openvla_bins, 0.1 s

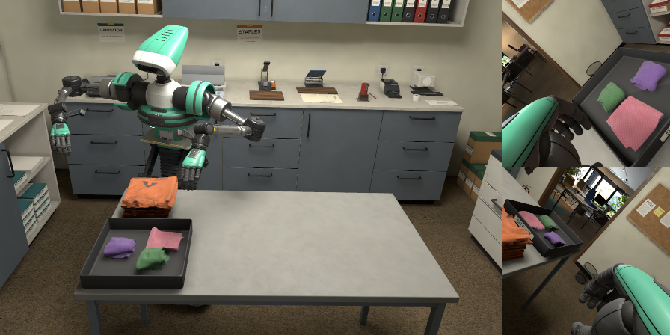R -807 -64 1884, 9 98 16, 39 11 -91, 26, tips 15 27 124, 21 67 125, 4 68 125, -13 68 122, -27 70 110. L -242 63 1661, -6 94 34, 28 -31 91, 46, tips 15 -16 125, 21 -77 126, 4 -78 125, -13 -78 122, -28 -80 109. Base. Camera 1012, 3 -90 -44

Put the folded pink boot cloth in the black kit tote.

128 128 128 128 128 128 71 128 127 128 128 129 128 128 129 128 128 129 128 128 129 128 128 128 128 128 128 128 126 128 129 128 128 127 128 128 128 128 128 128 128 128 128 128 128 128 128
